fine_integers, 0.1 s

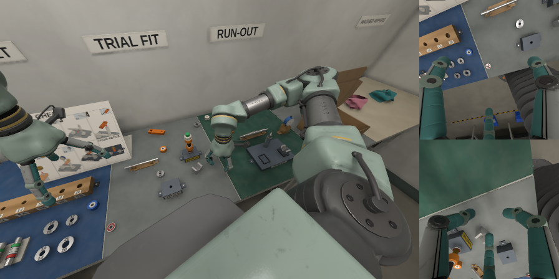R 347 -274 104, -2 -1 -100, -45 89 0, 57, tips 0 -37 146, 32 18 147, -32 19 147. L 456 151 291, 0 1 -100, 0 -100 -1, 142, tips 0 82 147, 71 -41 147, -71 -41 147. Base. Camera 92 -45 614, 57 -38 -73, -55 -83 0
34688,-27403,10351,7225,-30365,36,5746,0,-3661,14641,3204,1790,14678,-3176,1873,14686,45585,15127,29128,-31364,-24,-52,14210,0,8200,14657,7109,-4105,14653,-7110,-4104,14653,0,0,0

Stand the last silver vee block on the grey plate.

39939,-22144,10216,4565,-30990,9,5736,0,-3629,14662,3221,1807,14685,-3191,1891,14686,45571,15133,29137,-31378,-27,-73,14210,0,8202,14656,7110,-4105,14652,-7110,-4104,14653,-13,-12,1
